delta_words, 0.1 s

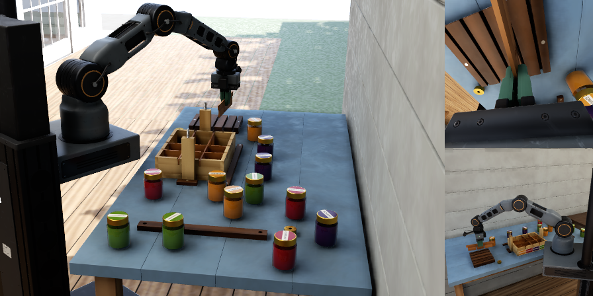R 16 590 2114, 0 100 1, 97 0 -26, 3. Base. Camera 1492, 0 34 94, 100 -1 0

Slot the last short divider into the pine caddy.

R left 5 up 40 near 24 cw 9 close 3 B500500500
